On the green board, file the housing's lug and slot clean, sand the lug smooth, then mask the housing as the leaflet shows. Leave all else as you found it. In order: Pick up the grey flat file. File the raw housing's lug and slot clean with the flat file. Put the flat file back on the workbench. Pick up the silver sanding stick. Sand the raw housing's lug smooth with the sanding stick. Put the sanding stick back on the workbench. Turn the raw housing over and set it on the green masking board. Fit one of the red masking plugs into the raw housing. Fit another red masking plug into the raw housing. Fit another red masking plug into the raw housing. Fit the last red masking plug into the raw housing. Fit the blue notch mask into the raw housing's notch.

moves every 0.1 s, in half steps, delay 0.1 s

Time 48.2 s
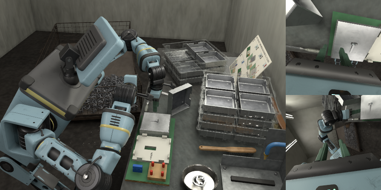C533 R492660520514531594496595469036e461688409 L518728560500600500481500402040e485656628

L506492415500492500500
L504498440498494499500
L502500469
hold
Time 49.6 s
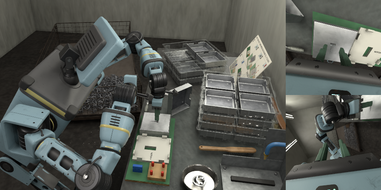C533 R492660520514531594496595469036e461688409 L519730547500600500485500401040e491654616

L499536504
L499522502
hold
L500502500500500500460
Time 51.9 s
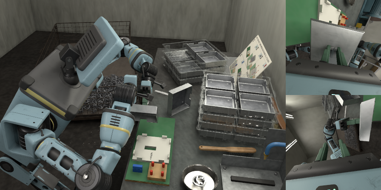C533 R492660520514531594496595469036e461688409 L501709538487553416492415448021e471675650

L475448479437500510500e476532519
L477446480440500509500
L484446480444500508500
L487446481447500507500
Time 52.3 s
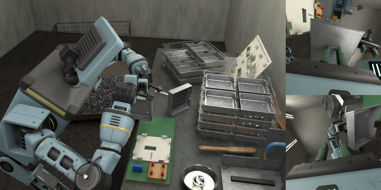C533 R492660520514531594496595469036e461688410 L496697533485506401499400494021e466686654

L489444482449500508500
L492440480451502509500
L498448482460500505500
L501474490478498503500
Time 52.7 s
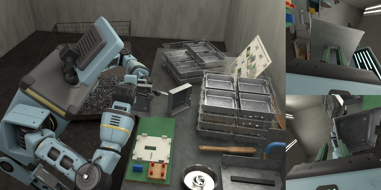C533 R492660520514531594496595469036e461688410 L494685529486472405504404528021e470692650

L501492498
hold
hold
hold
hold
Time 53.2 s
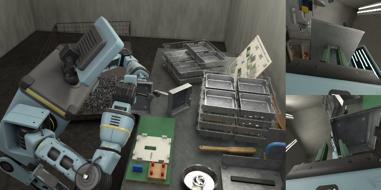C533 R492660520514531594496595469036e461688410 L495685529487469406504405531021e471692650

hold
R501512522502498501500
R502522543
R505524553e520500528
R505518546e518492527
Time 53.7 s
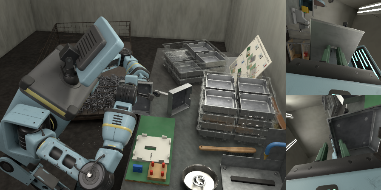C533 R493664527513530594496595470036e464688414 L495685529487469406504405531021e471692650

R503510528
hold
hold
R499500497500500500464
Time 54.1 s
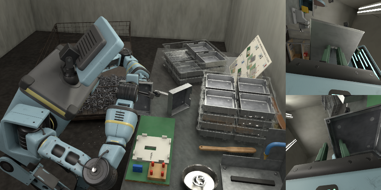C533 R493665531513530594496595470036e465688416 L494685529487469406504405531021e471692650

hold
R500500500
hold
hold
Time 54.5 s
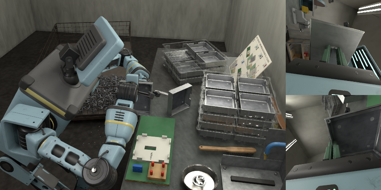C533 R493665531513530594496595470003e465688416 L494685529487469406504405530021e471692650

hold
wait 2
L500498500500500500519
hold
hold
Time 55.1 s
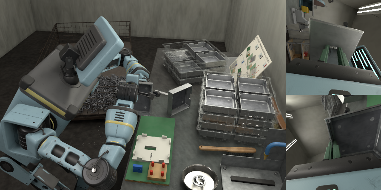C533 R493665531513531594495595470003e465688416 L495684529487469406504405530040e470691650

hold
hold
hold
L501508522e488484511
R501502498500500500500 L503514547e470472526
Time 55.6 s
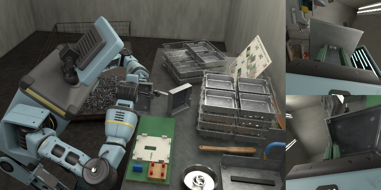C533 R493665531513531594496595470002e465688416 L494685529486469406505405531040e471692650

R510524491491500501500 L505512572e454464535
R521552482480500502500 L500506580500502500500e445470538
R529576482467500504500 L497502571e449480531
R532590492455500508500 L498500550e463488521
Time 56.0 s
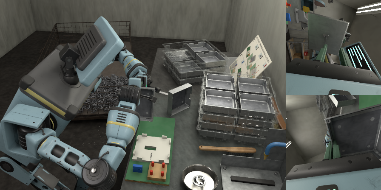C533 R496673528513540591495592460002e465688415 L495687544486469406505405531040e462685657

R535594497446500509500 L499500527
R534596495440500509500
R533594490436500508500
R534590488436500508500
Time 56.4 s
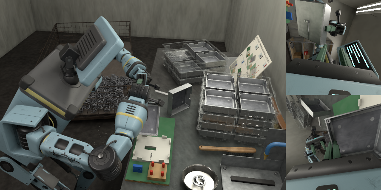C533 R504694527509573567490568427002e469682422 L495687549486469406505405531040e457684659

R534588488435502510500
R534586488438502508500
R533586490440500507500
R531584489447500507500
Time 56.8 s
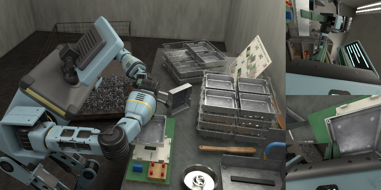C533 R511714525504596527486527405002e475674439 L495687549486469406505405531040e457684659

R524574491460500505500
R515562494472500503500
R506534496485500501500
R501510498
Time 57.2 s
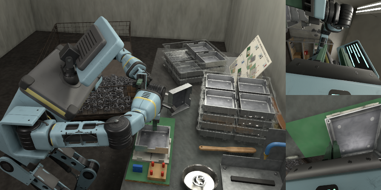C533 R516729524500600501486501401002e478676455 L495687549486469406505405531040e457684659

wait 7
R500496500
hold
hold
R498496499
hold
R498498499
R498510499496502501500
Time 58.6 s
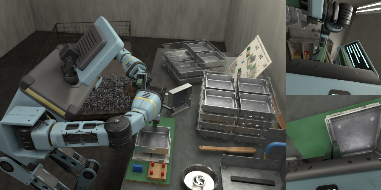C533 R516729524500600501486501401002e478676455 L495687549486469406505405531040e457684659

R496522499496504501500
R496528499
R499526497
R499526497497500501500e501504504
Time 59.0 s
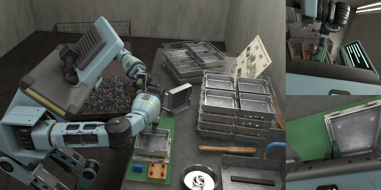C533 R515733524500600500484500401002e478678456 L495687549486469406505405531040e457684659

R498524499
R500512500
R500504500
hold
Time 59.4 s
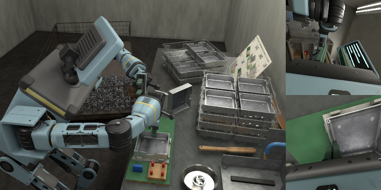C533 R515738523499600500484500401003e479680456 L495687549486469406505405531040e457684659

hold
R500502500498500499521
R500500500
hold
hold
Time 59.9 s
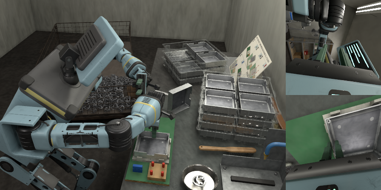C533 R515738523500600500484500401019e479680456 L495687549486469406505405531040e457684659

hold
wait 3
R500502500
hold
hold
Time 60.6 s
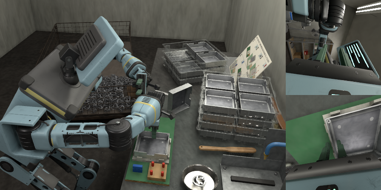C533 R515738523500600499484499401024e479680456 L495687549486469406505405531040e457684659

hold
R501468498500500500503
R499438489
R497438459
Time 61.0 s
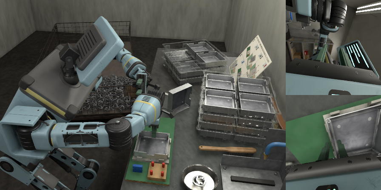C533 R515734523500600499484499401027e478679456 L495687549486469406505405531040e457684659

R495462428
R494484405
R494496401
R493502396
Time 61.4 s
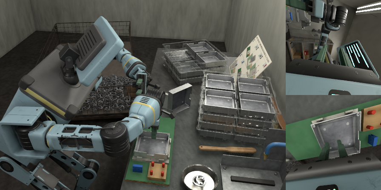C533 R514727507500600499484499401027e476674443 L495687549486469406505405531040e457684659

R492502398
R492502398
R492504404502498501500
R494510424
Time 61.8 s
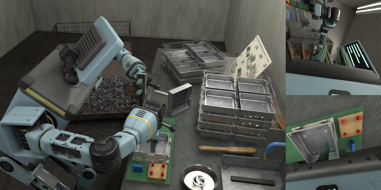C533 R513727483500600500485500401027e468675420 L495687549486469406505405531040e457684659

R495514447e476502460
R498512474
hold
hold
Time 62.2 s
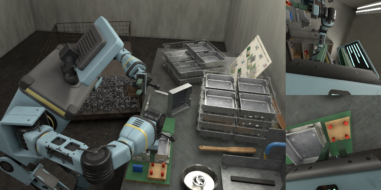C533 R512730476500600501485501401027e465676415 L495687549486469406505405531040e457684659

hold
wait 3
R500520500
R503540499
R503546499
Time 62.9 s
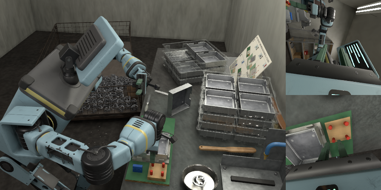C533 R512732476500600500485500401027e465677415 L495687549486469406505405531040e457684659

R502536501
R499520502
hold
R500500500
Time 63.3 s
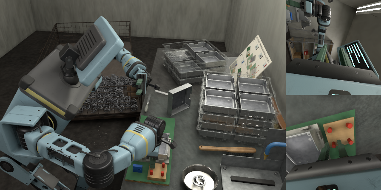C533 R512739476500600500485500401027e465681415 L495687549486469406505405531040e457684659

hold
R500500500500500500473
hold
hold
R500500500
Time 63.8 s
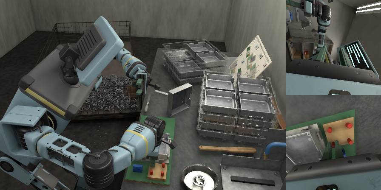C533 R512739476500600500485500401010e465681415 L495687549486469406505405531040e457684659

R500496500
R500480500
R500460500
R501432503
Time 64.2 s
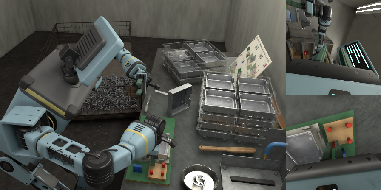C533 R512734476500600500485500401010e465679415 L495687549486469406505405531040e457684659

R505418510
R517436537
R531466565
R540490588e544486589
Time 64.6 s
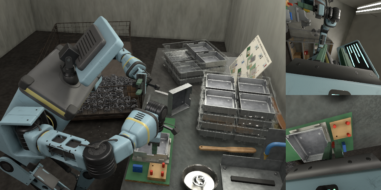C533 R515722481500600501485500401010e466673418 L494687549486469406505405531040e457684659

R544498595
R544502600
R545504598
R545504598
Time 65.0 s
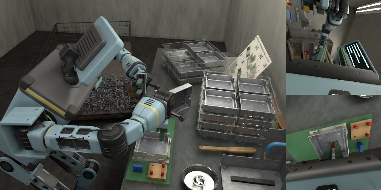C533 R524721501499600500485500401010e475672439 L495687549486469406505405531040e457684659

R540506592
R531516570
R520526541
R509520516 L500500500
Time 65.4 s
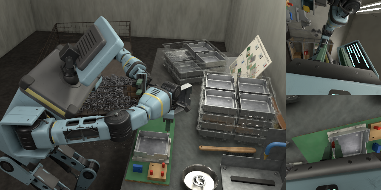C533 R531724519500600500485500401010e478673462 L495687549486469406505405531040e457684659

hold
hold
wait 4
R500508500
R500516500
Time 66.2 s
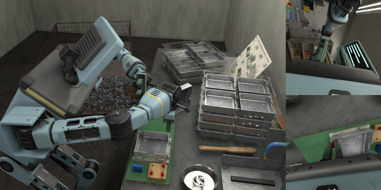C533 R532725520500600500485500401010e478675464 L495687549486469406505405531040e457684659

R500518500
R500514500
R500512500
R500512500
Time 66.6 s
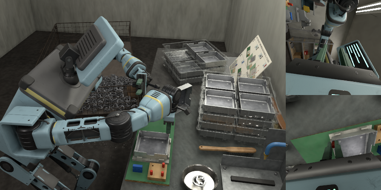C533 R532729520500600500485500401010e478677464 L495687549486469406505405531040e457684659

R500508500
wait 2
R500510500
R500518500
R500524500
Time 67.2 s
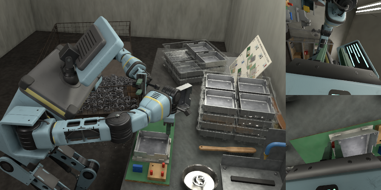C533 R532730520500600501485501401010e478677464 L494687549486469406505405531040e457684659

R500528500
R500530500
R500524500
R500508500
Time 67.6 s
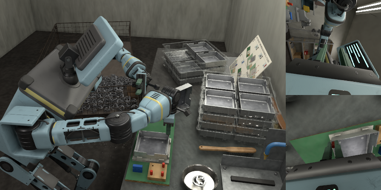C533 R532730520501600501485501401010e478677464 L494687549486469406505405531040e457684659

R500492500
R500488500
hold
hold
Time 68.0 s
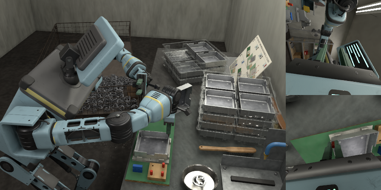C533 R532729520500600501485501401010e478677464 L495687549486469406505405531040e457684659

hold
L500500500
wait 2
R500504500
R500508500497500501516
R498508499
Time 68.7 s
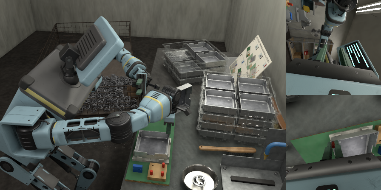C533 R532729520501600501485501401010e478677464 L495687549486469406505405531040e457684659

R498502499
hold
hold
hold
R499466497
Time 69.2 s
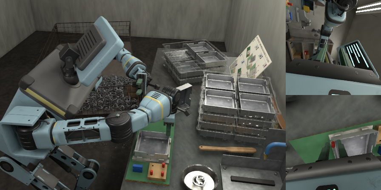C533 R532730520500600500485500401026e478677464 L495687549486469406505405531040e457684659

R498434487
R492442451
R484474412
R482492392
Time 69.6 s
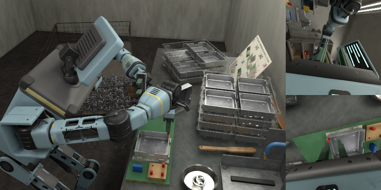C533 R530720510500600500485500401026e478672454 L495687549486469406505405531040e457684659

R481498390
R480500392e472496395
R480502392e469494405
R482514399499502502500
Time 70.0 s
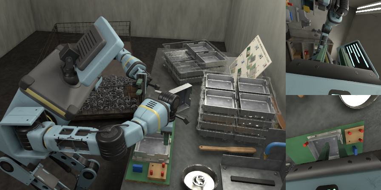C533 R527719489501600500485500401026e474671436 L495687549486469406505405531040e457684659

R485530413
R491548446
R496552482
R500534500500500500500
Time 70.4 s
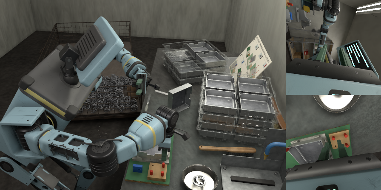C533 R524728474500600500484500401026e468676421 L495687549486469406505405531040e457684659

R500512500
hold
R500500500
hold
